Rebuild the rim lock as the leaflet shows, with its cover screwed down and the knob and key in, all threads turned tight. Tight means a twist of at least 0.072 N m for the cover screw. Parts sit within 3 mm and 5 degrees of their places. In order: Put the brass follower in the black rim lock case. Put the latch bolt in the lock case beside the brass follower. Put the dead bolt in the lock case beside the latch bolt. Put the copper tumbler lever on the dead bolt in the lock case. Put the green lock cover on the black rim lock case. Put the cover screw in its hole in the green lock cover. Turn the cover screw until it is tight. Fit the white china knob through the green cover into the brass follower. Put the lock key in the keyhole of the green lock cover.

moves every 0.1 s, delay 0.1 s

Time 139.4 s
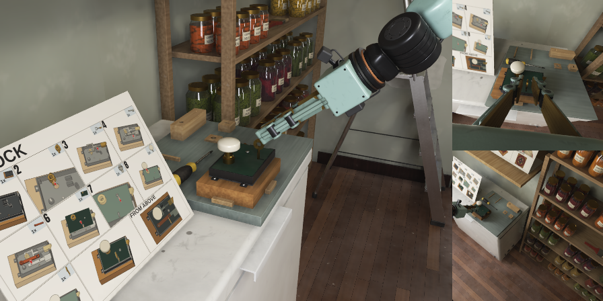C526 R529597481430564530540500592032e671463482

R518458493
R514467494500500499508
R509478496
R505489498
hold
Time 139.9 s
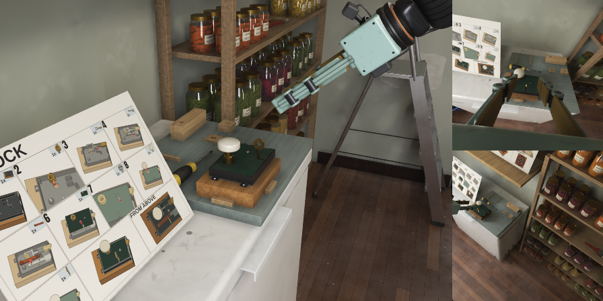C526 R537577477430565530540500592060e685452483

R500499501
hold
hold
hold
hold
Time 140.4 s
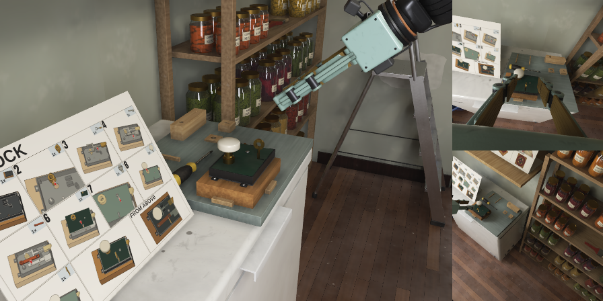C526 R537576477430565530540500592060e686451483

hold
hold
hold
hold
hold
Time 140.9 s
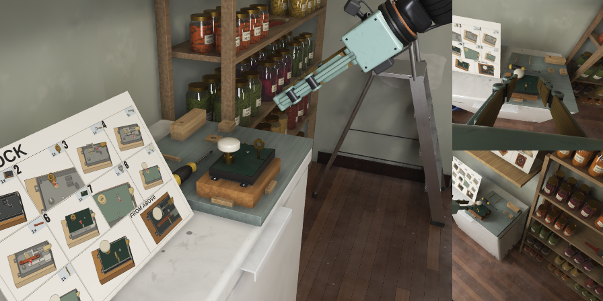C526 R537576477430565531540500592060e686451483

done
